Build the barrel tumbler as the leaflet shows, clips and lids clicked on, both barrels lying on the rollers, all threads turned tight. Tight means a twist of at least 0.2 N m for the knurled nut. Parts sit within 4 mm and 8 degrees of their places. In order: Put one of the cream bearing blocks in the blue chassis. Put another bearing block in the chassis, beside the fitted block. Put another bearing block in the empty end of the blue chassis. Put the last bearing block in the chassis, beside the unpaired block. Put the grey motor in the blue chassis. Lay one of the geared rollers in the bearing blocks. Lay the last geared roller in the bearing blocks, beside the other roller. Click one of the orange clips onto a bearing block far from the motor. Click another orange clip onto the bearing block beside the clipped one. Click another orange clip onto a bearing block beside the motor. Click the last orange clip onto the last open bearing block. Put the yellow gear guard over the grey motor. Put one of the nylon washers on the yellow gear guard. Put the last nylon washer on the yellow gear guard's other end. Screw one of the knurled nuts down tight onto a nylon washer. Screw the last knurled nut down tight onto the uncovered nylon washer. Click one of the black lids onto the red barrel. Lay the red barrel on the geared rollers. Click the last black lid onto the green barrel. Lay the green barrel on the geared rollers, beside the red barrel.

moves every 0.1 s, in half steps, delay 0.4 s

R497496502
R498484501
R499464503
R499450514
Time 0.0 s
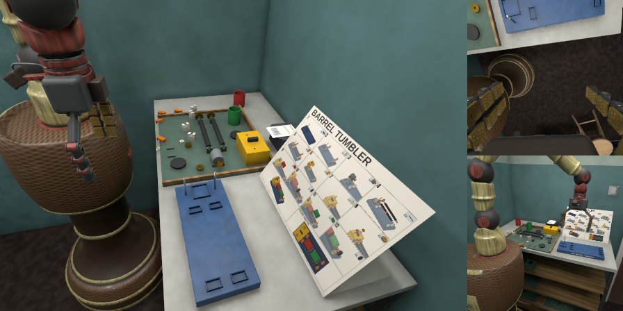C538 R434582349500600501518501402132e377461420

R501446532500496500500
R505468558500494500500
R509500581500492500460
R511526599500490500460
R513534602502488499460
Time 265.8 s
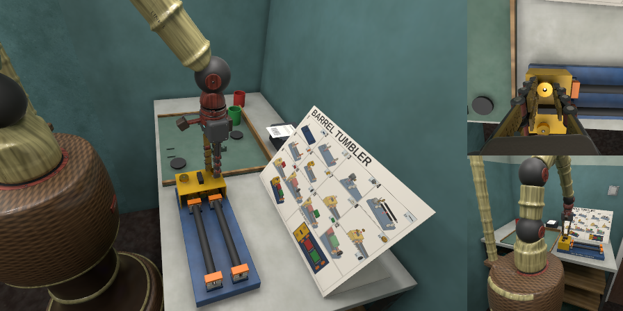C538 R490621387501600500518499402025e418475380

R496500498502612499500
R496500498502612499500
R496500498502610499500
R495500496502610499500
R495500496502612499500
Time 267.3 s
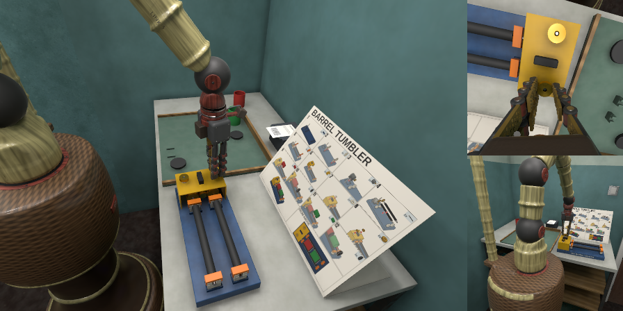C538 R490621387501600500454500589025e417475380

R495500496500500500510
R495500496500500500507
Re517502501
hold
hold
R499496498500500500500
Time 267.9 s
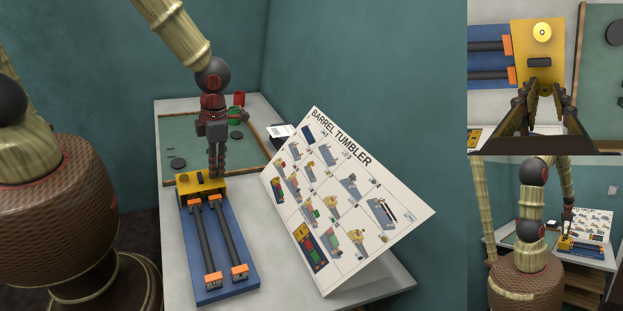C538 R490621387501600500469500595025e417475380

R498496501500488500500
R498496501500466500500
R499496498500438500500
R499496498500412500500
R499496498498398501500
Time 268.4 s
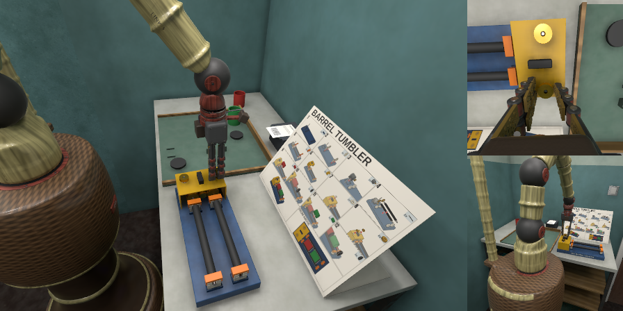C538 R490621386500600500469500595032e418475380

R499496498498396501500
R499498498500394500500
R496498498500394500500
R496496498500394500500
R499496498500394500500
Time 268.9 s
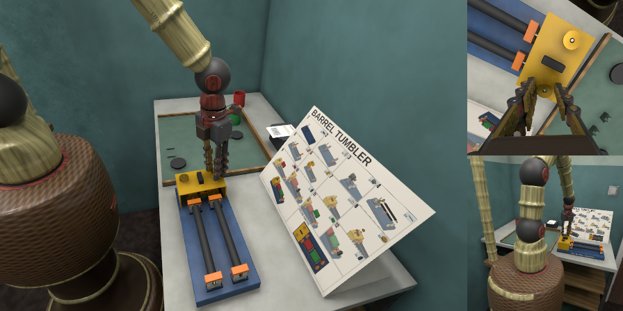C538 R490621387500600500415500553032e418475381

R499496498500394500500
R499498498500394500500
R499496498499394498500
R499496498499394498500
R499496498498394501500
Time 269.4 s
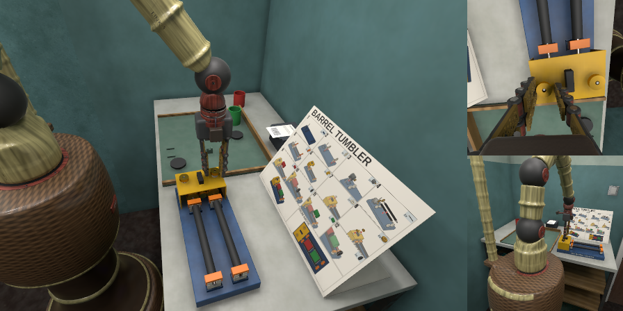C538 R490621387500600500408500460032e418475380

R499496498498394501500
R499496498500394500500
R497498499500394500500
R497498499499394498500
R499496498499394498500
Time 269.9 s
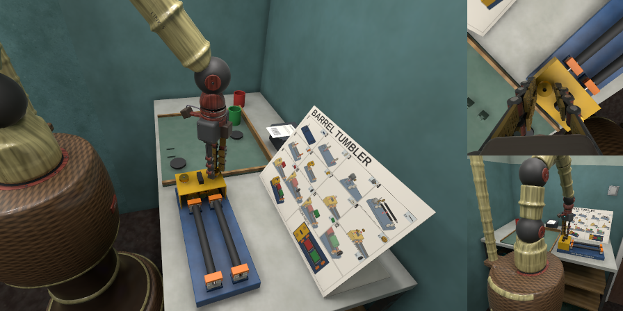C538 R490621386500600500480500402032e418475380

R499496498498394501500
R499496498498394501500
R500498500500394500500
R497496499500394500500
R497496499499394498500
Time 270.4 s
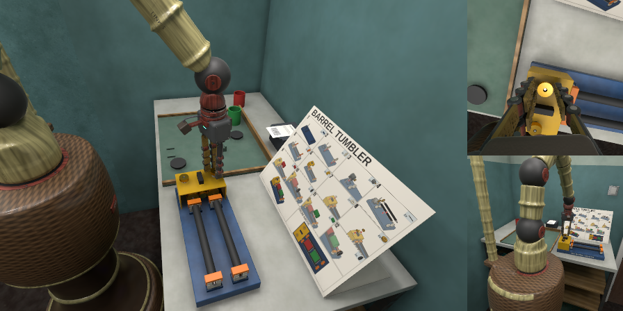C538 R490621386500600500569500428032e418475380

R497496499499394498500
R499496498500394500500
R499496498498394501500
R499498498498394501500
R497498499500394500500
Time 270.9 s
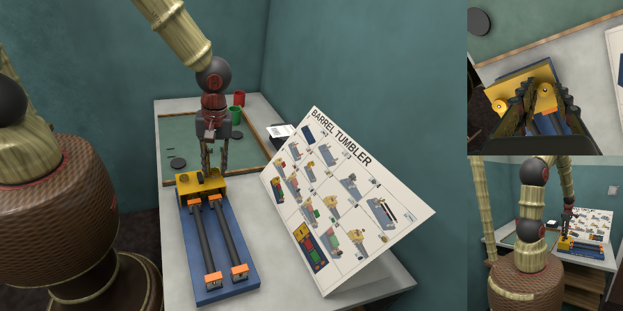C538 R490621387500600500599500516032e418475380

R497496499500404500500
R497496499499424498500
R497496499500450500500
R499496498500476500500
hold
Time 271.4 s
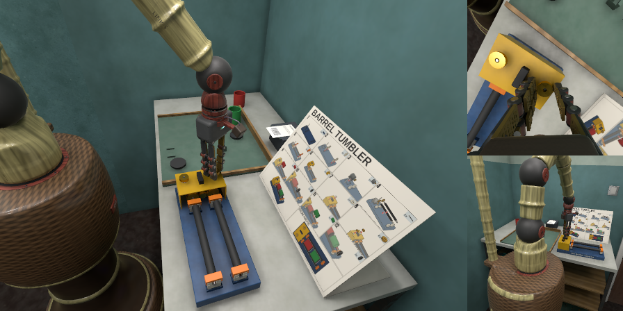C538 R490621387500600500543500590032e418475381

hold
R496498498500502500483
hold
hold
hold
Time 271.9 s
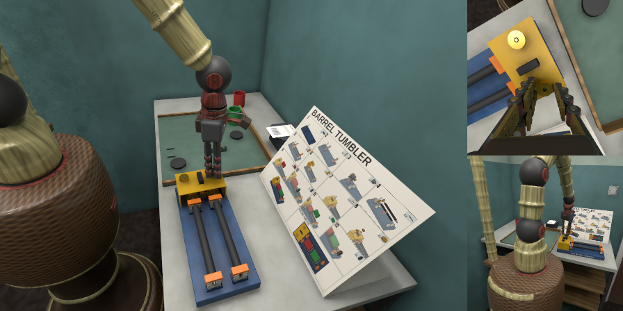C538 R490620387500600500514500599032e418475381

hold
hold
hold
hold
R499496498502512499500
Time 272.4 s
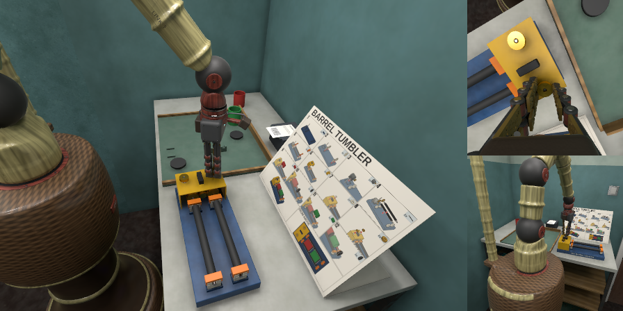C538 R490621387500600500514500599025e418475381

R499496498502534499500
R499496498500562500500
R499496498502588499500
R499496498502602499500
R499496498502606499500
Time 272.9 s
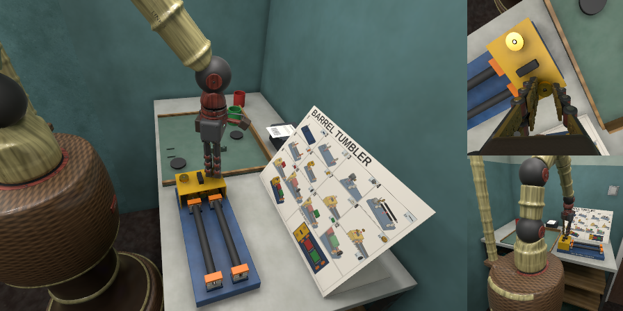C538 R490621387500600500525500597024e418475381

R499496498502606499500
R499496498502606499500
R499496498502606499500
R499496498502606499500
R498496497502606499500
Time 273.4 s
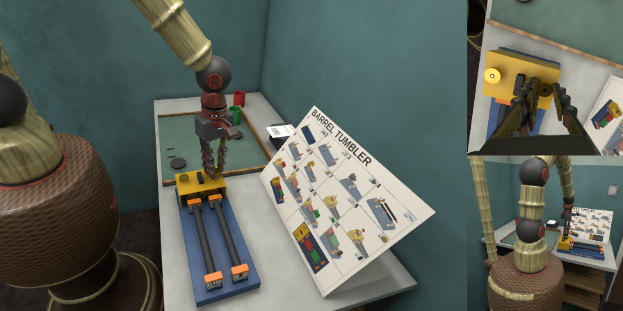C538 R490621387500600500591500542024e418475381

R498496497502606499500
R496498498501606497500
R497498499501606497500
R497498499502606499500
R497498499502606499500
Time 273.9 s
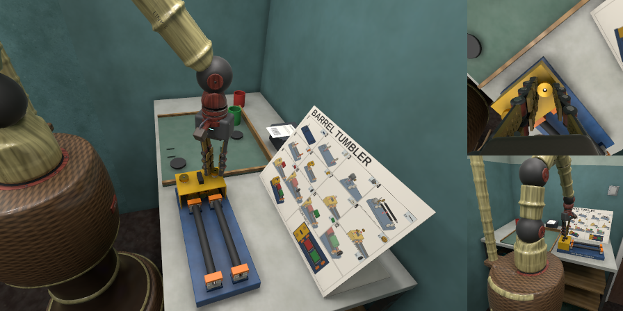C538 R490621387499600500586500449024e418475380

R497498499502606499500
R497498499502606499500
R497498499502608499500
R497498499502608499500
R497498499502606499500
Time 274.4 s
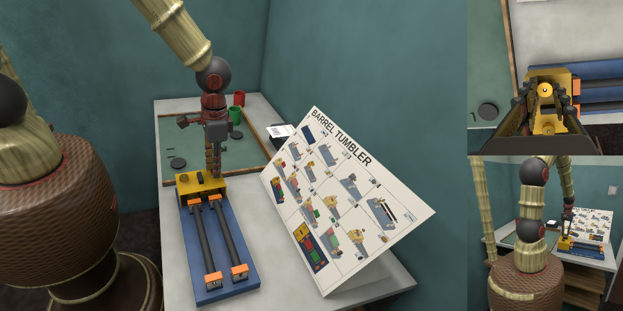C538 R490621387500600500508500400024e418475381

R497498499502606499500
R497498499503606498500
R497498499503606498500
R497498499502606499500
R498498501502606499500
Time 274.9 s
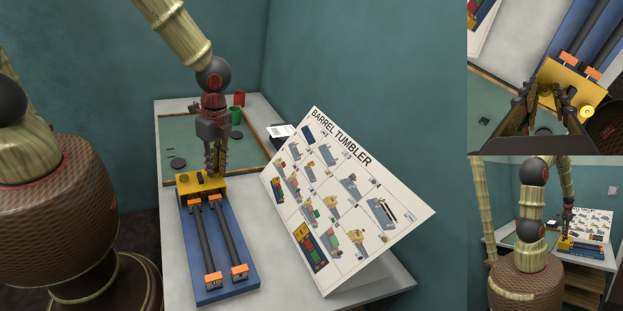C538 R490621387500600499422499437024e418475381

R498498501502606499500
R498498501502606499500
R500498500502606499500
R500498500502608499500
R499498498501596497500
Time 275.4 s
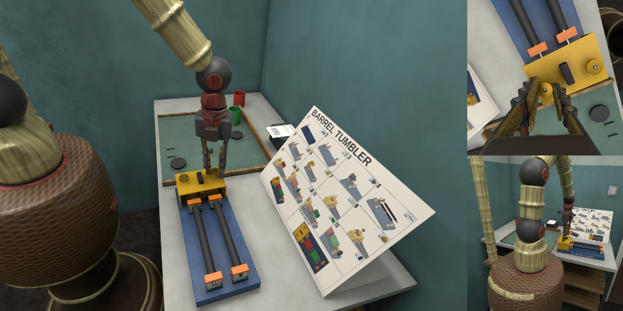C538 R490621387500600500404500528024e418476381

R499498498501578497500
R499498498500552500500
R499498498500524500500
hold
hold
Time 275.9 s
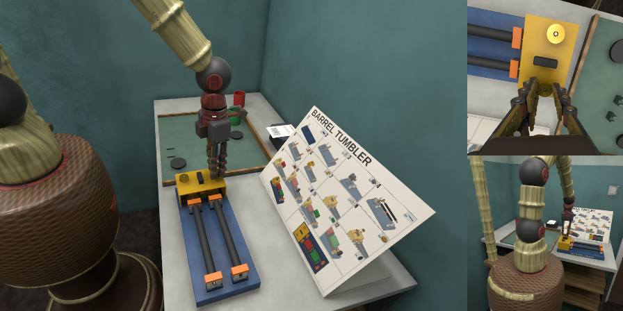C538 R490621387500600500461500592024e418475380

R499498498500500500510
R499498498500500500507
hold
hold
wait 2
R497496499499496498500
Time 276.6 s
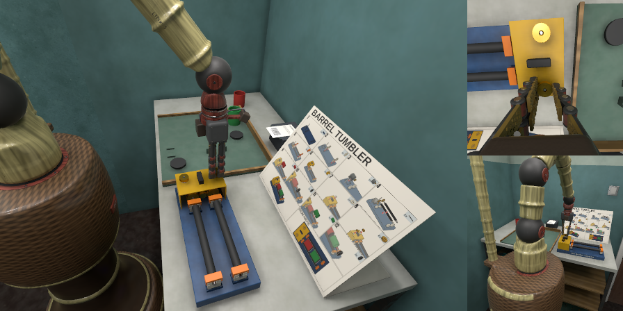C538 R490621387500600500471500596025e418476381

R497496499499476498500
R497496499500450500500
R499496498500424500500
R499498498500406500500
R496498498500396500500
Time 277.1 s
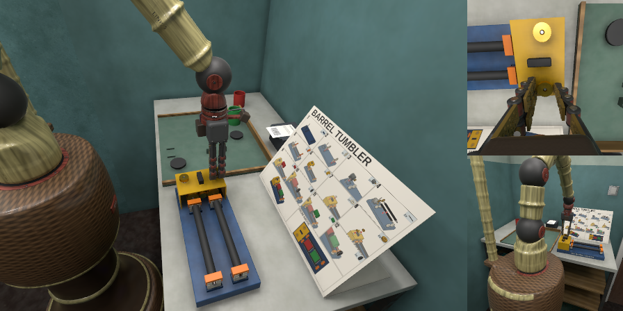C538 R490621387500600499464501593032e418475381

R496498498500394500500
R498496497500394500500
R499496498498394501500
R499496498498392501500
R499498498500392500500
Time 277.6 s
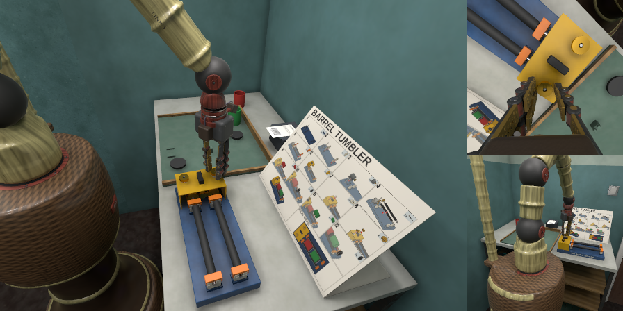C538 R490621387500600500407500536032e418475380

R499498498500394500500
R496498498500394500500
R497496499500394500500
R499496498499394498500
R499496498497394499500
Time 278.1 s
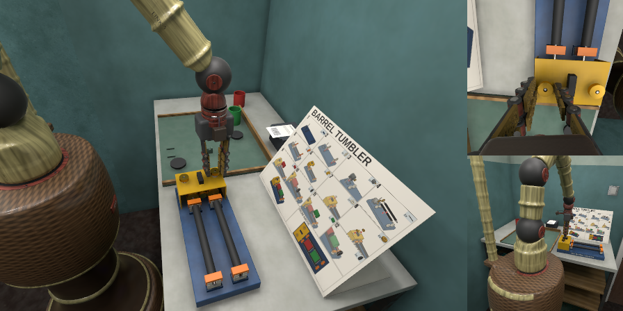C538 R490621387500600500417500444032e418476380

R499498498498394501500
R499498498498394501500
R499498498500394500500
R497496499500394500500
R497496499500394500500
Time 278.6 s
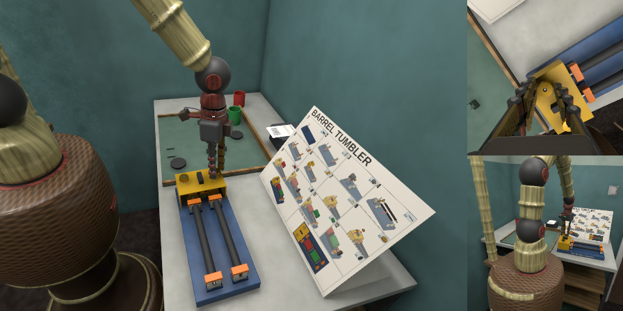C538 R490621387500600500499500400032e418476381

R499496498500394500500
R499498498499394498500
R499498498499394498500
R497496499498392501500
R497496499498392501500
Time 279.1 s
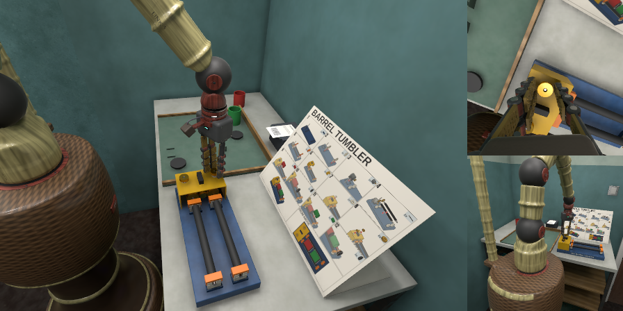C538 R490621387500600500582500443032e418476380

R499498498500394500500
R499498498500394500500
R497496499499394498500
R497496499499394498500
R497496499500398500500
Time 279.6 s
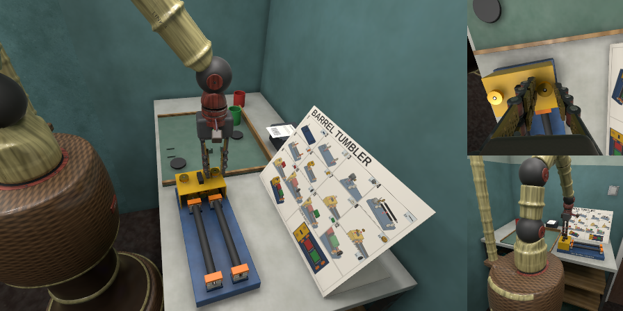C538 R490621387500600500594500535032e418476381

R499498498500414500500
R499498498500434500500
R496498498500462500500
hold
hold
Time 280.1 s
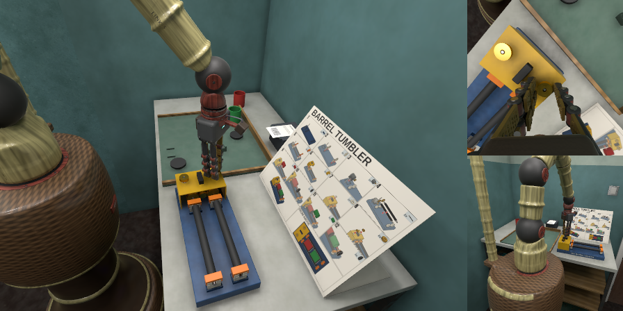C538 R490621387500600500529500596032e418476381

R499496498500502500483
hold
hold
hold
hold
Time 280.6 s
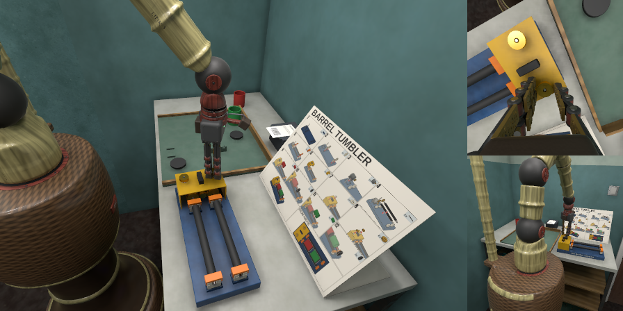C538 R490621387500600500513500599032e418476380

hold
hold
hold
R497498499500504500500
R497498499500522500500
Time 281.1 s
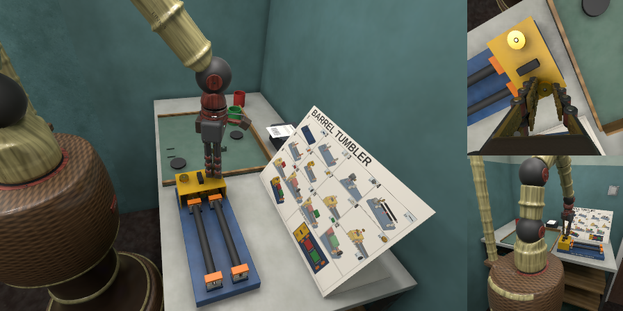C538 R490621387500600500514500599025e418476380

R497498499500548500500
R497498499500576500500
R497498499500596500500
R497498499502604499500
R497498499502606499500
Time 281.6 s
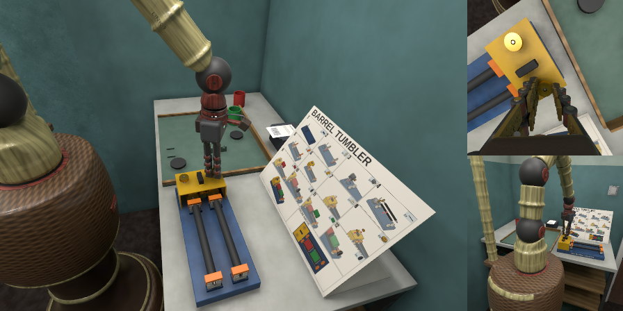C538 R490621387500600500530500595024e418476381

R497498499502606499500
R497498499502606499500
R497498499502606499500
R497498499502606499500
R497498499502606499500
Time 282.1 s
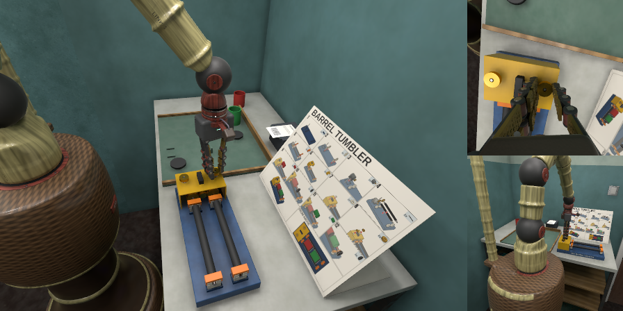C538 R490621387500600500594500534024e418476381

R497498499502606499500
R497498499502606499500
R497498499502608499500
R497498499502608499500
R497498499502606499500
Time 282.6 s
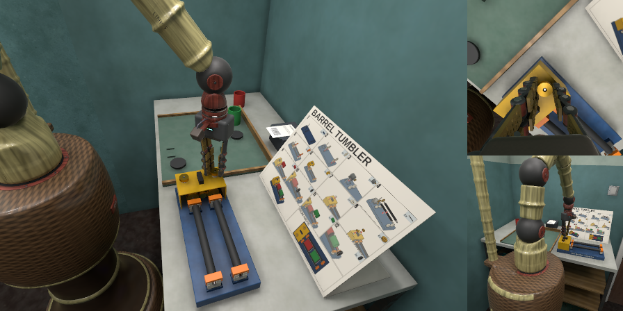C538 R490621387500600500582500442024e418476381

R497498499502606499500
R497498499502606499500
R499498498502606499500
R499498498502606499500
R499498498502606499500
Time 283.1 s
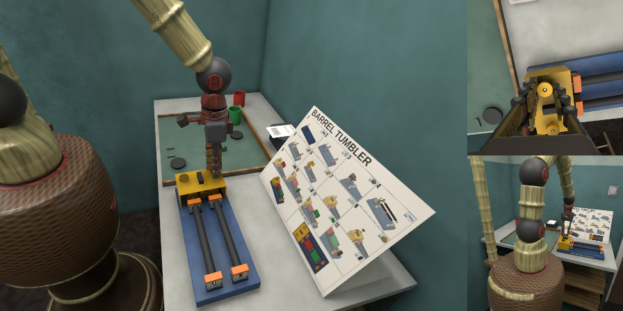C538 R490621387500600500498500400024e418476381

R499498498502606499500
R499498498501606497500
R499498498501606497500
R499498498501608497500
R499498498501608497500
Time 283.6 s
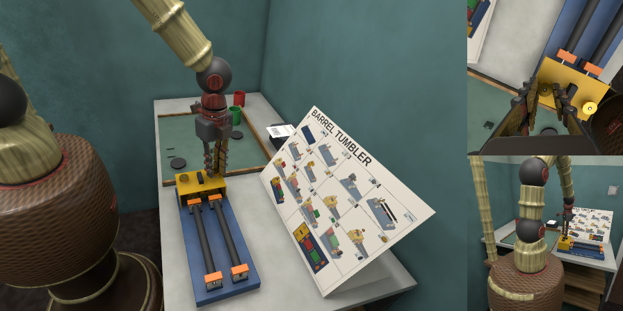C538 R490621387499600500417499444024e418476381

R499498498501606497500
R499498498501606497500
R499498498501606497500
R499498498501602497500
R499498498501586497500
